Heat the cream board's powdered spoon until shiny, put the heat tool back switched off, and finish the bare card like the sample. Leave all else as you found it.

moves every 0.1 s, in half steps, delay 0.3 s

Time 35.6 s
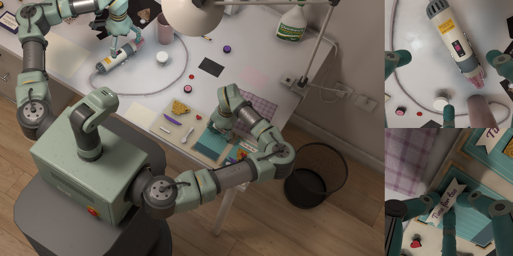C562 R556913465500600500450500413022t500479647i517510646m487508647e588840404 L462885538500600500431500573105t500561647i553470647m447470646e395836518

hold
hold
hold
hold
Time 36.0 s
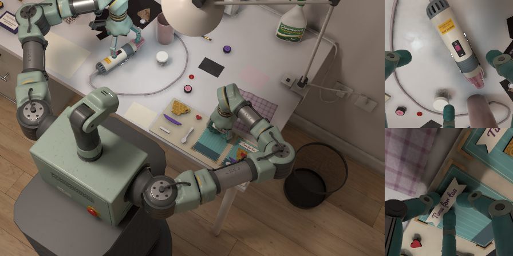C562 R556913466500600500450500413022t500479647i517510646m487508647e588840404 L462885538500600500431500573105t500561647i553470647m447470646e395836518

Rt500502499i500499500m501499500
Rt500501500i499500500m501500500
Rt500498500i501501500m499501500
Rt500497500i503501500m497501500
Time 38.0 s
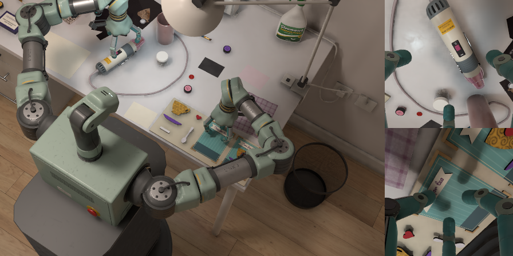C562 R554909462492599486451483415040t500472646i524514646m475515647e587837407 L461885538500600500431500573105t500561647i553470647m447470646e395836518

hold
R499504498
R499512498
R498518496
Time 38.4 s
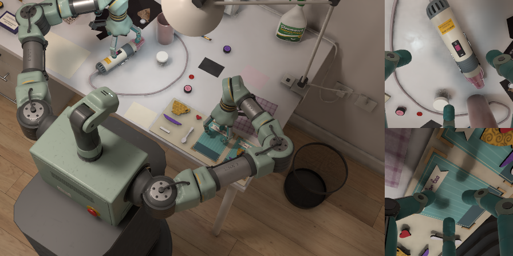C562 R553909461490598482451480415040t500472646i524514646m475515647e586837408 L462885538500600500431500573105t500561647i553470647m447470646e395836518

R498518496
R499512498
hold
R498506496t500498501
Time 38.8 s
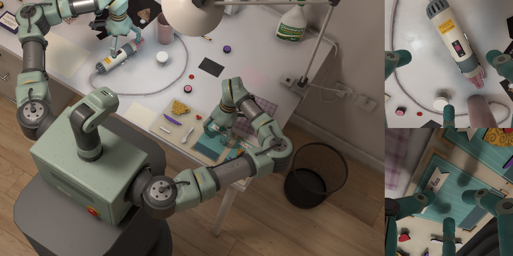C562 R553911461490598482451480415040t500472646i524514646m475515647e586838408 L461885538500600500431500573105t500561647i553470647m447470646e395836518

R496502497
R488486499500500500500t500497502
R474472502502500499500
R440470516507500496500t500497501
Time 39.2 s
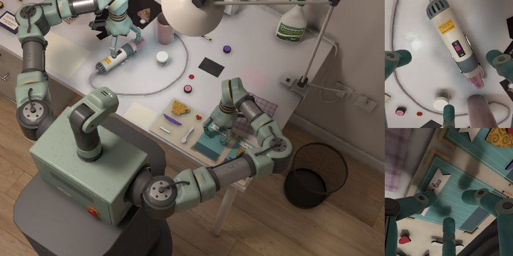C562 R553911462491598483451481415039t500474646i524514646m475515647e586839408 L461885538500600500431500573105t500561647i553470647m447470646e395836518

R407482524511502494500t500500499
R382494533514502493500
R372498536514504493500
R372500536516504492500t500501500
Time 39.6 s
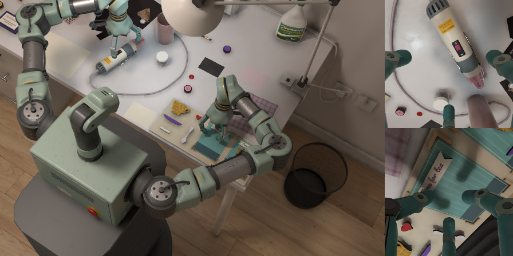C562 R547908463492599485450483415041t500470647i524514646m475515647e585837410 L462885538500600500431500573105t500561647i553470647m447470646e395836518

R374500535514504493500
R391500530512502493500
R415498522511502494500
R450498513
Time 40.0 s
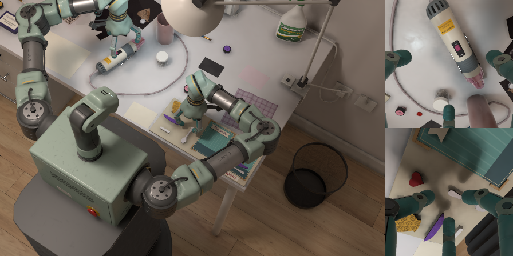C562 R526908470497600494448493415041t500471646i524514646m475515647e578839423 L461885538500600500431500573105t500561647i553470647m447470646e395836518

R477498503
hold
hold
hold
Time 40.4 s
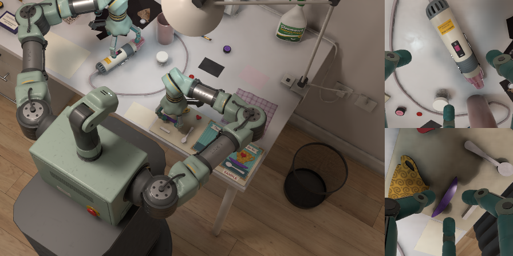C562 R512908475500600499447500415040t500472646i524514646m475515647e568841434 L461885539500600500431500573105t500561647i553470647m447470646e395836518

hold
hold
R501508497t500502500i498499500m503498499
R500518500500498500500t500509497i489494496m512493495
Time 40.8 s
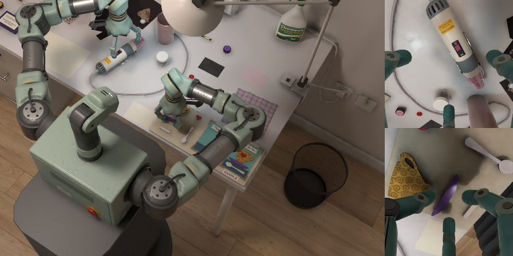C562 R511908475500600500447500415040t500472646i524514646m475515647e568841434 L461885538500600500431500573105t500561647i553470647m447470646e395836518

R500524500t500503499i497498499m504497498
R499522498t500510496i488493495m512493495
Rt500497502i504503503m495503503
Rm495503503
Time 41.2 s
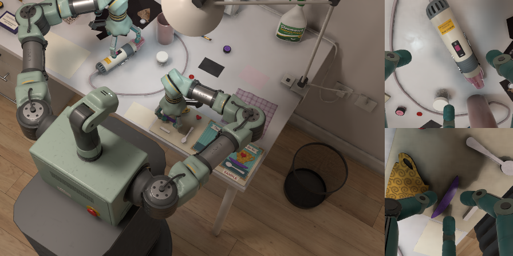C562 R511910475500600500447500415029t500476645i520511645m481511645e568842434 L461885538500600500431500573105t500561647i553470647m447470646e395836518

hold
R501498497t500497501
hold
Ri501500500
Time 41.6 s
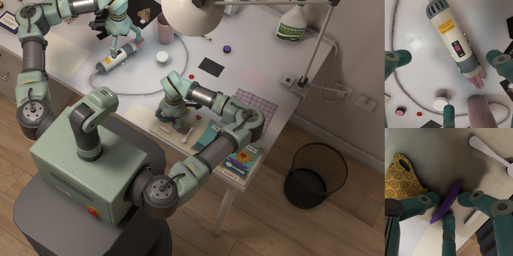C562 R511913475500600499447500415031t500476646i520512646m480512646e568844435 L461885538500600500431500573105t500561647i553470647m447470646e395836518

hold
R502498499
R504498498t500498500
hold
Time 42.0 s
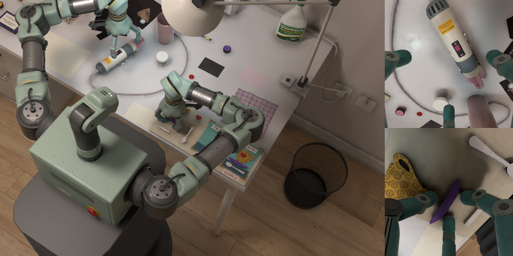C562 R511913475500600500447500415035t500475646i522513647m478513647e568844435 L461885538500600500431500573105t500561647i553470647m447470646e395836518

hold
Rt500497501
hold
hold
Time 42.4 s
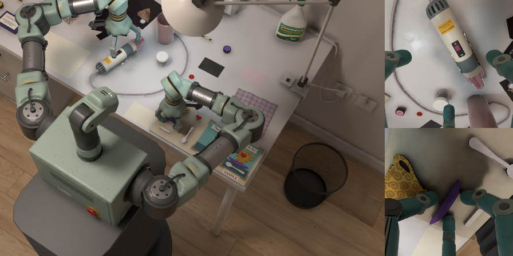C562 R512913475500600500447500415035t500475646i522513647m478513647e568844434 L461885538500600500431500573105t500561647i553470647m447470646e395836518

Rt500503501i495497500m504497500
hold
Rt500504501i495497500m504497500
Rt500506500i495497500m505498500
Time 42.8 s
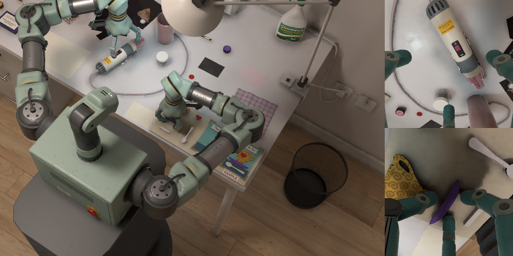C562 R512913475500600500447500415035t500475646i522513647m478513647e568844434 L461885538500600500431500573105t500561647i553470647m447470646e395836518

Rt500506500i495497500m505498500
Rt500506500i495497500m505498500
Rt500506500i494497500m505497500
Rt500506499i499499499m505497499
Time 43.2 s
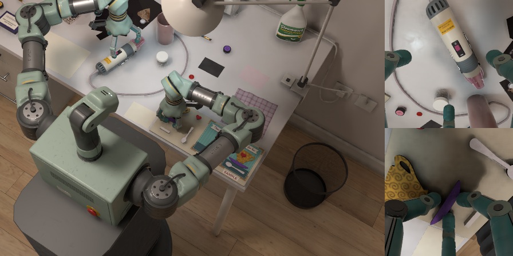C562 R512913475500600500447500415023t500480647i517509647m483510647e568844434 L461885538500600500431500573105t500561647i553470647m447470646e395836518

Rt500503498i496497497m503498498
Rt500503498i496496497m503497498
hold
Ri497497499m501497499
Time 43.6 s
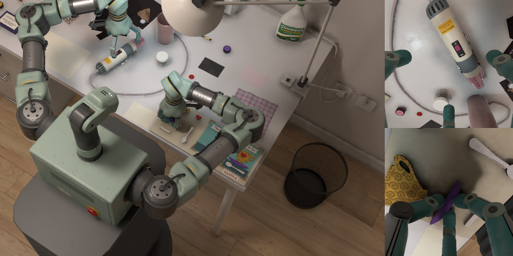C562 R512913475500600500447500415015t500485648i513508648m487509647e568844434 L461885538500600500431500573105t500561647i553470647m447470646e395836518

Ri498497499m500498499
hold
hold
R501490497
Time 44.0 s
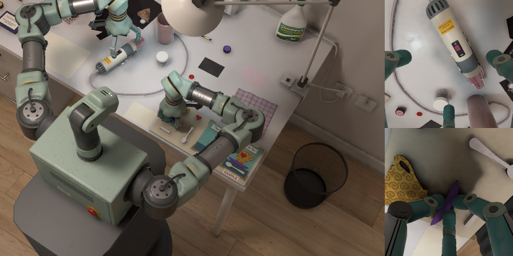C562 R512913475500600500447500415013t500485647i512508646m488507646e568844434 L461885538500600500431500573105t500561647i553470647m447470646e395836518

R501482497
R501470497
R501468497
R499474498
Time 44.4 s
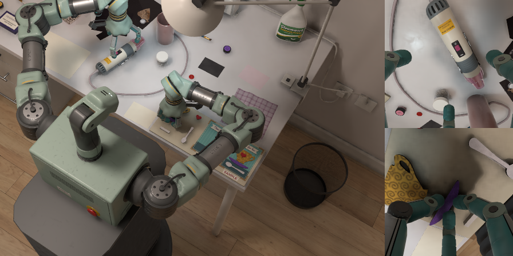C562 R512912475500600500447500415013t500484647i512508647m488507646e568844434 L461885538500600500431500573105t500561647i553470647m447470646e395836518

hold
hold
R501498497
hold
